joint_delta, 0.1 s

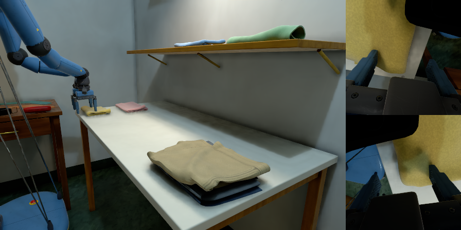R joints -42 24 46 -1 -69 -48, 434 99 36, 3 0 -100, 100 0 3, 93. L joints 2 1 78 0 -77 -92, 435 227 36, 3 0 -100, -100 0 -3, 93. Torso joints 836. Base. Camera 160 -1315 350, 52 82 -25, 84 -54 0

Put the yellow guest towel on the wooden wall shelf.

R504512464506523495500 L500508476501510500500 B500500500
